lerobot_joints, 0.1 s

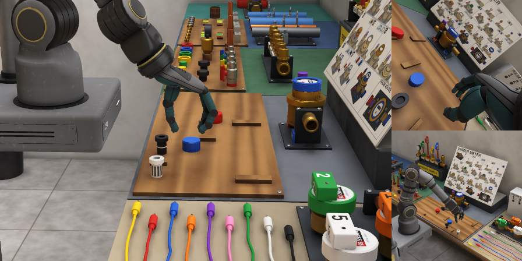R joints 16 7 -35 135 67 37 -111, 345 -196 906, 0 0 -100, 99 10 0, 33, tips 13 17 104, 20 62 105, 5 62 105. Torso joints 531. Base. Camera 389 -1261 1264, -3 95 -32, 100 3 0
{"j1.pos": 16.4, "j2.pos": 6.5, "j3.pos": -34.8, "j4.pos": 134.6, "j5.pos": 66.9, "j6.pos": 37.3, "j7.pos": -110.8, "grip.pos": 41, "thumb_x.pos": 12.9, "thumb_y.pos": 16.7, "thumb_z.pos": 104.2, "index_x.pos": 19.9, "index_y.pos": 62.0, "index_z.pos": 105.3, "middle_x.pos": 5.4, "middle_y.pos": 62.5, "middle_z.pos": 105.3, "t1.pos": 530.8, "forward.pos": 0.0, "left.pos": 0.0, "turn_left.pos": 0.0}

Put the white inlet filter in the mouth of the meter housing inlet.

{"j1.pos": 22.6, "j2.pos": 13.2, "j3.pos": -41.1, "j4.pos": 132.2, "j5.pos": 67.4, "j6.pos": 47.9, "j7.pos": -123.3, "grip.pos": 41, "thumb_x.pos": 13.0, "thumb_y.pos": 16.9, "thumb_z.pos": 104.5, "index_x.pos": 19.9, "index_y.pos": 62.1, "index_z.pos": 105.5, "middle_x.pos": 5.4, "middle_y.pos": 62.7, "middle_z.pos": 105.3, "t1.pos": 530.5, "forward.pos": 0.0, "left.pos": 0.0, "turn_left.pos": 0.0}
